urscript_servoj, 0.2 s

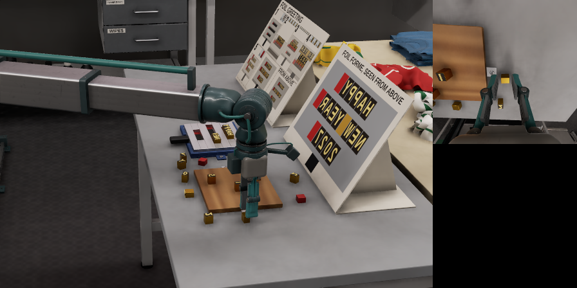R joints 28 91 217 229 0 -91 147, 849 -428 36, 0 0 -100, 8 -100 0, 27. Torso joints 561. Base. Camera 482 -1742 808, 20 89 -42, 98 -21 2
servoj([0.4920, 1.5845, 0.217, 0.229, 0.0017, -1.5861, 2.5699])
rq_move(183)
set_torso([0.561])
set_base([0.000, 0.000, 0.0000])

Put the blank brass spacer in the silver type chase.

servoj([0.4920, 1.5789, 0.217, 0.229, 0.0018, -1.5803, 2.5707])
